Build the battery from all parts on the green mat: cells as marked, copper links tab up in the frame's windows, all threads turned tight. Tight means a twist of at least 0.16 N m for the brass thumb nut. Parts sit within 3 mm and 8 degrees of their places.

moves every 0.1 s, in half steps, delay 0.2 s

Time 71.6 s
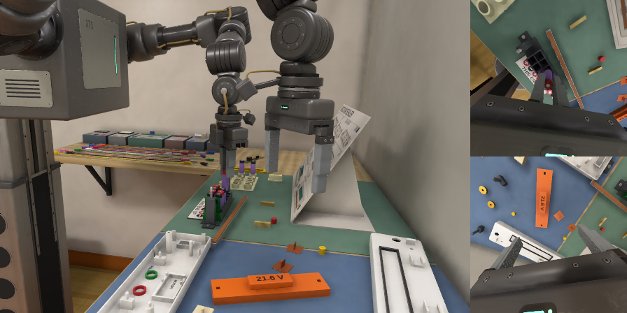C514 R528543376500600500452500588110e479450347 L500567455500600500557500418015e501468508

L500500500
hold
L500504500
L498508500
L496512500498500500500
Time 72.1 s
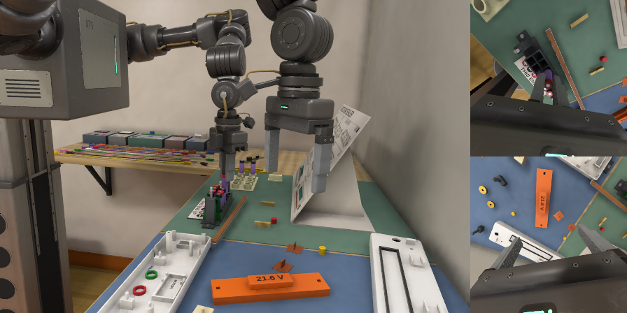C514 R528543376500600500452500588110e479450347 L500568455500600500557500418015e501468508

L498516500
L498522502
L500530500
L500530500
L500526500
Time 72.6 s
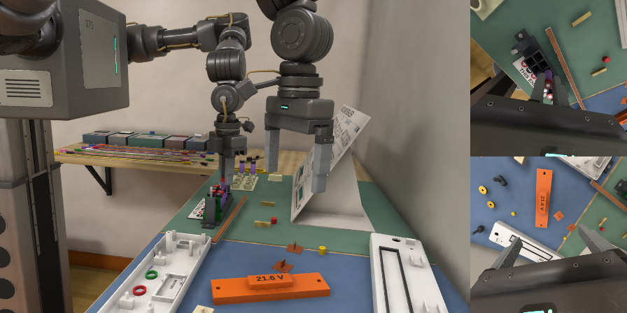C514 R528543376500600500452500588110e479450347 L499572455500600499557499418015e501472509

L500516500
hold
hold
hold
L500500502500500500510
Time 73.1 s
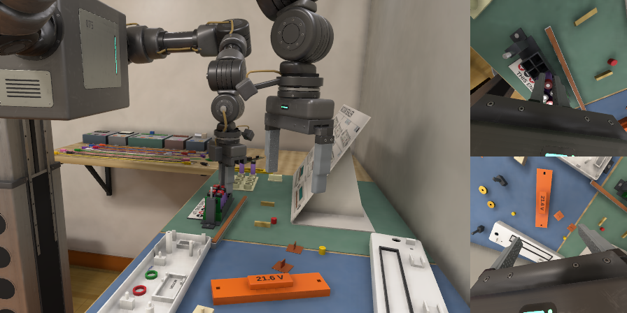C514 R528543376500600500452500588110e479450347 L499576455500600499557500418015e501475508

L500500502500500500505
hold
hold
L498498500
L498482500
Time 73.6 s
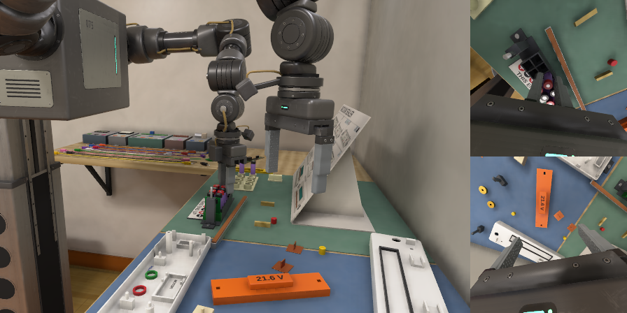C514 R528543376500600500452500588110e479450347 L500576455500600499557499418020e501475508

L500462502
L505440520500494500500
L508430544502486500500e500442548
L513438578502476500500e501446578
L516458603502468500509e500460598
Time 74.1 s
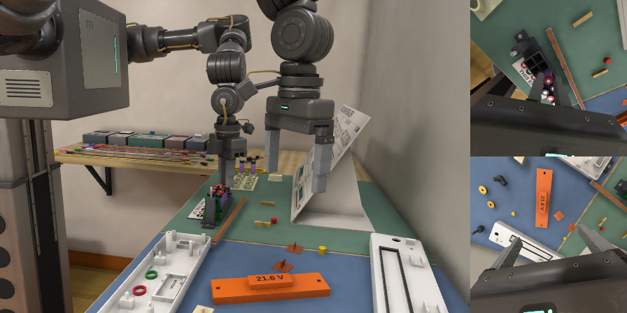C514 R528543376500600500452500588110e479450347 L500570456500600499558499419020e501470510

L519480619500464500500
L519492623500462500500
L519498623500462502500
L519500621500462502500
L521500623500462500500e474500611
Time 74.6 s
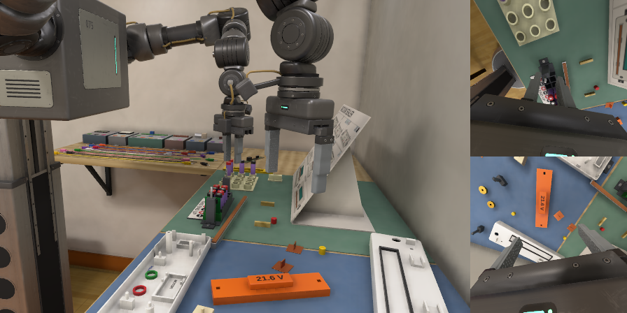C514 R528543376500600500452500588110e479450347 L504561482500600500578500438029e500463539

L519500623502462500500e468496609
L519502623502462500500e462498608
L519510621500464500500e458506602
L518522611500466500500e461518588
L516534595500470500500
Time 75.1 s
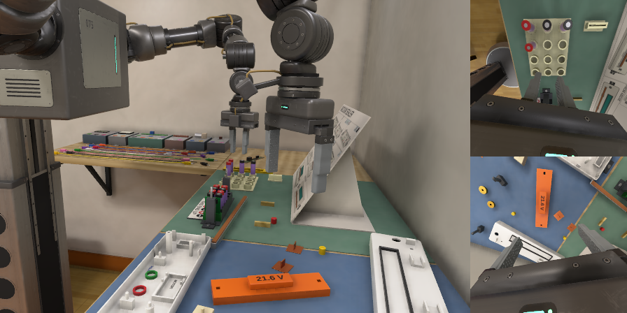C514 R528543376500600500452500588110e479450347 L508561508500600500593500462029e494463560

L511540566502480500500
L505538534502490500500
L502524510
L500510502500498500500
hold
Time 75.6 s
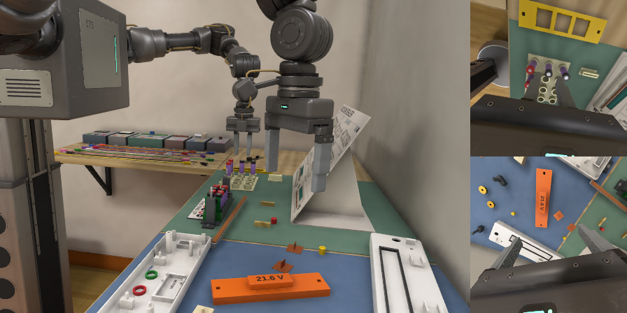C514 R528543376500600499452501588110e479450347 L511568528500600500598500482029e488468575

hold
hold
L500510500
L500520498
L500530498
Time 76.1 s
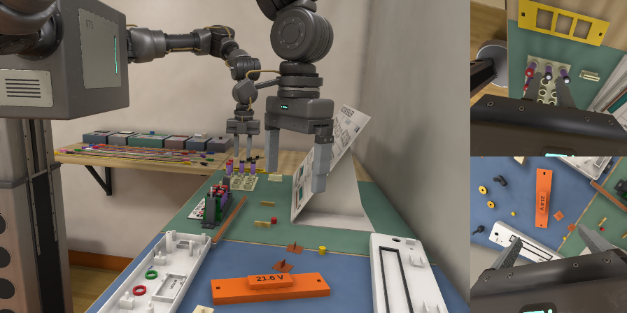C514 R528543376500600500452500588110e479450347 L511570528500600500598500483029e488469575

L500530498
L500522500
L498514500500500498482
L498506500
L498504500
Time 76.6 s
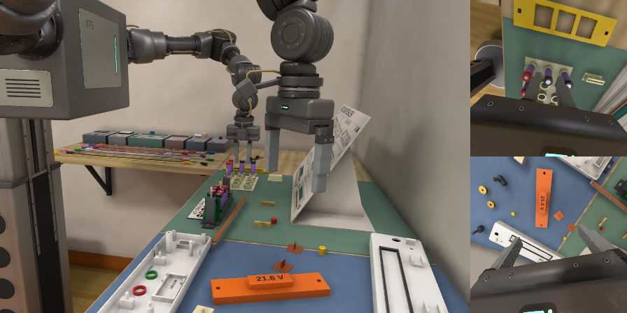C514 R528543376500600500452500588110e479450347 L511575528500600500598500483029e489474574

hold
hold
hold
L502502500500500500494
hold
hold
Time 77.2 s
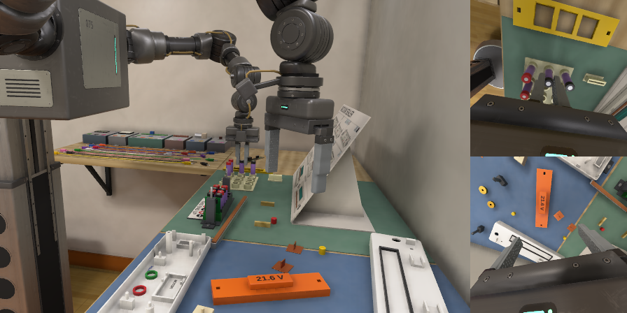C514 R528543376500600500452500588110e479450347 L511576528500600500598500483016e489474575

hold
L500484500
L500462500
L500432496e492448500
L496414488
L491400466
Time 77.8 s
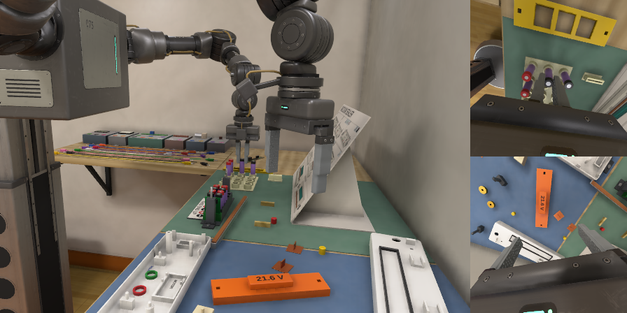C514 R528543376500600500452500588110e479450347 L511573528500600500598500483016e489472575

L484404445
L481424417
L476450399
L471474385e536474406
L469488379
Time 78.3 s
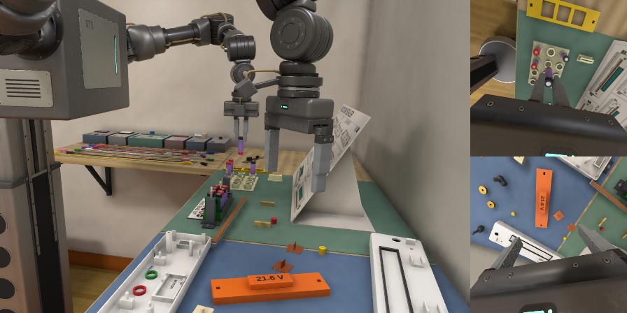C514 R528543376500600500452500588110e479450347 L509553519501600500598499483016e488458570

L469498379
L469500379
L469502381
L469508379e519506383
L469524383e515516381
